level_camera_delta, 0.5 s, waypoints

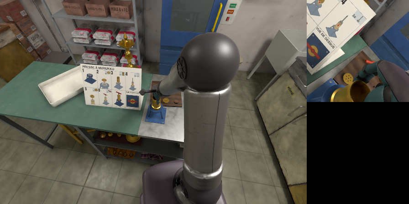R 19 632 518, 0 100 0, -18 0 98, 43, tips 14 17 124, 24 75 126, 7 76 125, -10 40 62, -21 40 56. Base. Head -6 52. Camera 809, 0 79 62, 100 0 0

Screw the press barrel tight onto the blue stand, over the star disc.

R500501499500568499485t503517497i499489498m500490497r500501495l500501496 B500500500
